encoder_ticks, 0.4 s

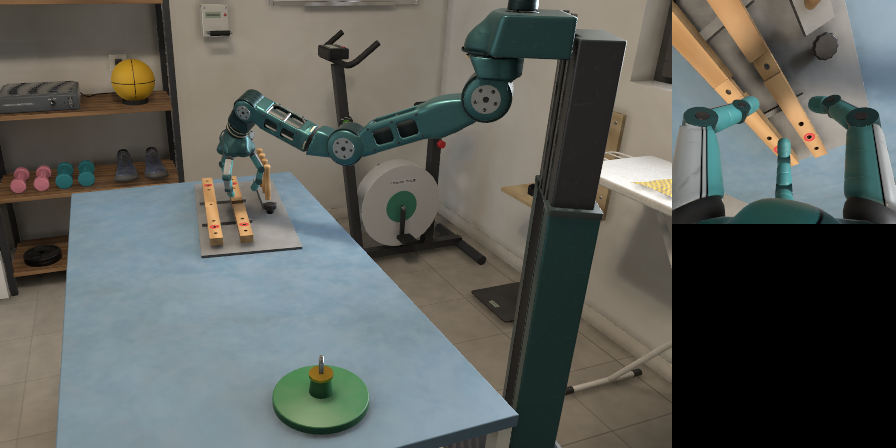R joints 7 60 54 -19 -78 -152, 699 -111 106, 0 0 -100, -80 60 0, 66, tips 0 -42 152, 36 21 153, -36 21 153. Torso joints 632. Base. Camera 183 1376 673, 15 -91 -40, -99 -17 2
2127,2729,2657,1830,1161,315,66,0,-42,152,36,21,153,-36,21,153,632,0,0,2048

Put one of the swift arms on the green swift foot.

2132,2744,2500,1818,1297,361,66,0,-41,152,36,21,153,-36,21,153,632,0,0,2048
